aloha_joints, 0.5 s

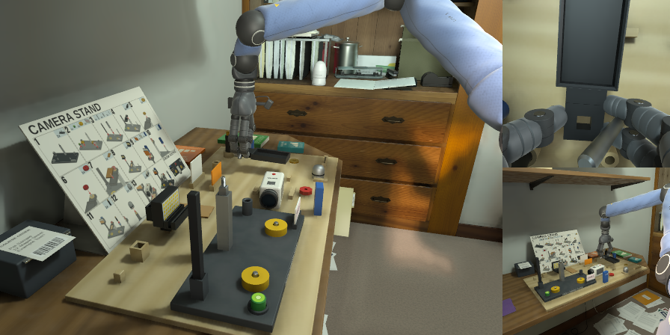R joints 26 127 -45 101 -70 30 45, 340 -898 78, 1 1 -100, 78 63 2, 33, tips 0 -30 176, 15 26 178, -15 25 178. Torso joints 413. Base. Camera 913 -5 461, -51 -77 -39, -83 56 0
[0.456, 2.219, -0.784, 1.757, -1.214, 0.521, 0.784, 0.22, 0.000, -0.030, 0.176, 0.015, 0.026, 0.178, -0.015, 0.025, 0.178, 0.413, 0.000, 0.000, 0.000]

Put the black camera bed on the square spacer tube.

[0.339, 2.263, -0.542, 1.863, -1.237, 0.586, 0.972, 0.12, 0.000, 0.001, 0.163, 0.015, 0.000, 0.169, -0.015, 0.000, 0.169, 0.413, 0.000, 0.000, 0.000]
